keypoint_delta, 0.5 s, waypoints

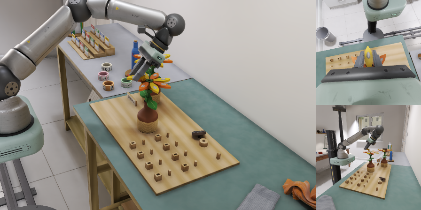R -55 565 1128, -58 78 -23, -38 -1 93, 24. Base. Camera 816, 2 52 85, 100 -5 0

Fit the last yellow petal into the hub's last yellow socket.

R502520503488496517507497472 B500500500
